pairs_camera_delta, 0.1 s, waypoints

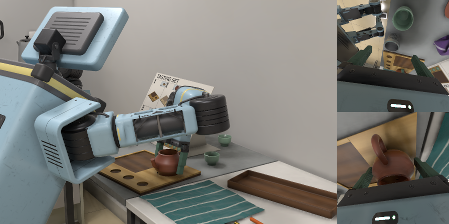R 0 176 1545, -19 98 8, 62 18 -77, 110. L -331 39 1749, 20 96 -21, 82 -5 58, 110. Base. Camera 579, 0 -97 -24

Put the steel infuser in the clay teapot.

R: position x=+0 y=-1 z=+0 rotation rx=+0.2 ry=+0.0 rz=+0.0 | L: position x=+11 y=+2 z=-22 rotation rx=+5.2 ry=+12.0 rz=+1.2 | base forward=+0 left=+0 turn_left=+0.0
